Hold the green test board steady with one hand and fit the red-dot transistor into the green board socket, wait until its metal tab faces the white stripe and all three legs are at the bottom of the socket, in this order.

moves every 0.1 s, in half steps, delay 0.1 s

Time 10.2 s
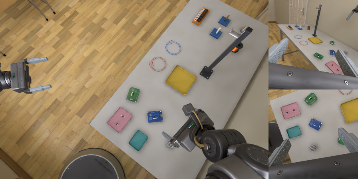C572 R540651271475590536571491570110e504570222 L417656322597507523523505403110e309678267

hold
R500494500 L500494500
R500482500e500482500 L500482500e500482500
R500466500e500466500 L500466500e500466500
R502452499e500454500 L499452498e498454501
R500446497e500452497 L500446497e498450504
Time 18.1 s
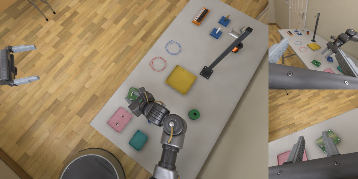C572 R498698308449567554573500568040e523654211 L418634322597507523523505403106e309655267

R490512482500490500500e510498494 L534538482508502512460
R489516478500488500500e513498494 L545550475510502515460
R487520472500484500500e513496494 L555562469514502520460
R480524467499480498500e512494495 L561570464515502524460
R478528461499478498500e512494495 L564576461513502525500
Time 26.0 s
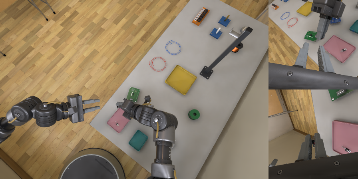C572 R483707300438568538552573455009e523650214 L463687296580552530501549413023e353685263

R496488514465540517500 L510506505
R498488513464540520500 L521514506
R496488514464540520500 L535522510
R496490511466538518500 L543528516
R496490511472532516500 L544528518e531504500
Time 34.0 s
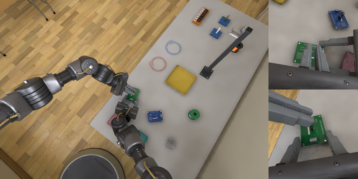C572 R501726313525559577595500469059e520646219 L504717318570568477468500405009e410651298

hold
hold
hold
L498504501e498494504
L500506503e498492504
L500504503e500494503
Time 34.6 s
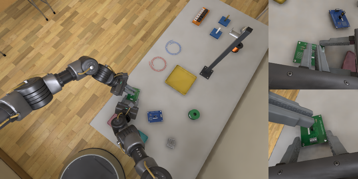C572 R501726313525559577595500469059e520646219 L504718318570568477468500405009e410650299

Le497498503
L500502500
L500504500
hold
L500504500e498494504
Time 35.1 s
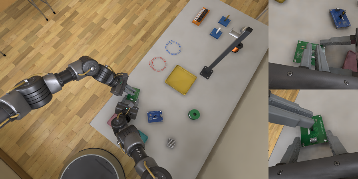C572 R501726313525559577595500469059e520646219 L504718318570568477468500405009e410650299

hold
L500504500
hold
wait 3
L500504500499500498500
L500506500
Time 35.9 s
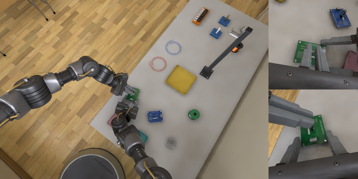C572 R501726313525559577595500469059e520646219 L504719318570568477468500405009e410649299

L500508500
L500510500e500496500
L500510500
L500512500
hold
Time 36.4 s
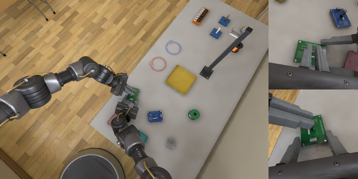C572 R501726313525559577595500469059e520646219 L504720318571567476468500405009e410648299

L500508500
L500508500
L500510500
L500512500
hold
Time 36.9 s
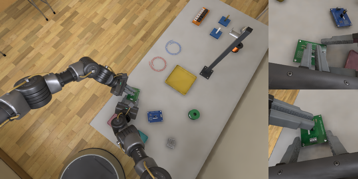C572 R501726313525559577595500469059e519646219 L504720318571567476468500405009e411648299

L500514500
L500516500
R501502502500500500500 L501502502500500500500
L501502502501500502500
hold
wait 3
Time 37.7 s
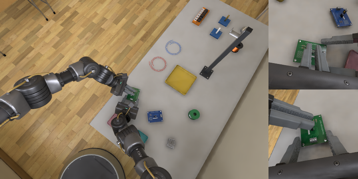C572 R501726313525559577595500469059e520646219 L504720318571567476468500405009e410648299

L500502500500500500514
L500502500500500500513
hold
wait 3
R501502502500500500523 L501498502
L497484503
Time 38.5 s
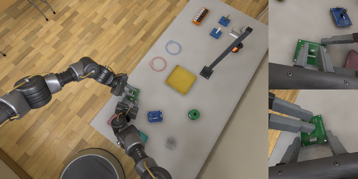C572 R501726313525559577595500469059e520646219 L504721318571567476468500405022e410649299

L490470503
L484454506
R499496498 L478446505
R498484491 L471434509500500500500
R497472484 L464426510500500500538
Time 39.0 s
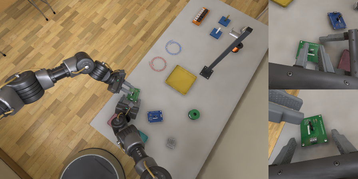C572 R501726312525559577595500469082e520646219 L499709320570567477469500405022e399647305

R495458478 L462424511
R492450472 L467434510
R487440463 L475450508
R487434456 L483468504
R487436456
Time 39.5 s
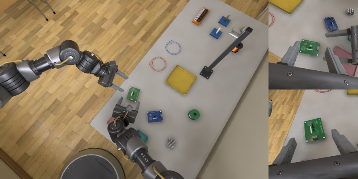C572 R498712304525559577595500469082e531639216 L492694322571567477469500405060e389643310

R489442462 L497496500
R491456471
R494470481 L500500500
R498486491
hold
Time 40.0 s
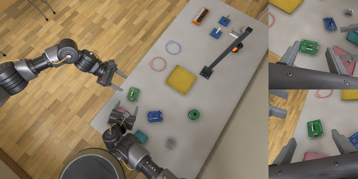C572 R496702298525559577595500469082e537636212 L492694322571567477468500405060e388642310

hold
hold
hold
hold
hold
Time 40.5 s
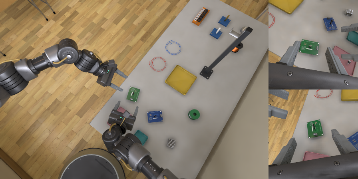C572 R496702298525559577595500469082e537636212 L492694322571567477468500405060e388642310

hold
hold
hold
hold
hold
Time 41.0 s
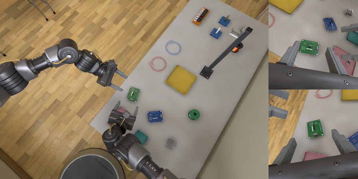C572 R496702298525559577595500469082e537636212 L492694322571567477468500405060e389642310

hold
hold
hold
hold
hold
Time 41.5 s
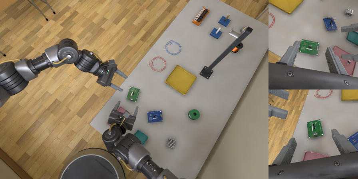C572 R496702298525559577595500469082e537636212 L492694322571567477468500405060e388642310

done
